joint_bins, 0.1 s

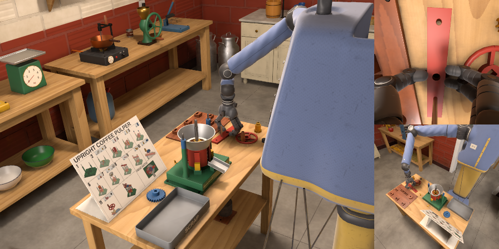R joints 81 67 -119 93 -53 -6 -54, 626 -600 -5, 1 0 -100, -98 18 -1, 33, tips 0 -29 157, 15 26 158, -15 27 159. Torso joints 806. Base. Camera -177 1094 1057, 47 -75 -47, -86 -50 -6

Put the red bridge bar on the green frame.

128 128 128 128 128 128 128 31 128 128 128 128 128 128 128 128 128 128 128 128 128
